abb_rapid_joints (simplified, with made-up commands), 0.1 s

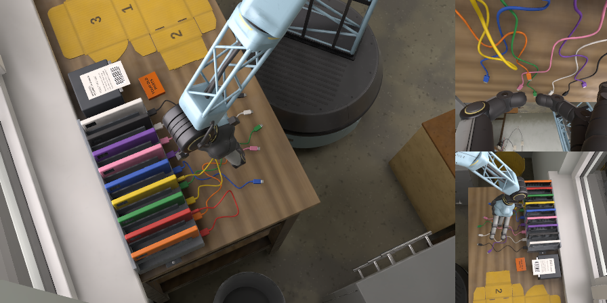R joints -5 57 -20 99 -149 -55 -83, 628 -60 811, -36 21 -91, -65 -76 8, 15, tips 0 -20 158, 30 125 157, 0 18 160, -30 125 157. Torso joints 563. Camera 1074 108 2052, -31 -13 -94, -38 92 0
MoveAbsJ [-4.7,56.8,-20.0,98.7,-149.0,-55.0,-82.9], v10, fine, tool0;
g_MoveTo 15.0;
Set_thumb [0.0,-20.2,157.9];
Set_index [30.3,124.6,157.0];
Set_middle [0.0,18.1,159.7];
Set_ring [-30.3,124.8,156.7];
Set_torso [562.6];

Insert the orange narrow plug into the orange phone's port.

MoveAbsJ [-9.2,59.5,-23.9,98.5,-147.2,-53.5,-87.4], v200, fine, tool0;
g_MoveTo 14.8;
Set_thumb [0.0,-20.6,158.1];
Set_index [30.3,124.5,157.1];
Set_middle [0.0,18.6,159.4];
Set_ring [-30.3,124.7,156.8];
Set_torso [563.9];
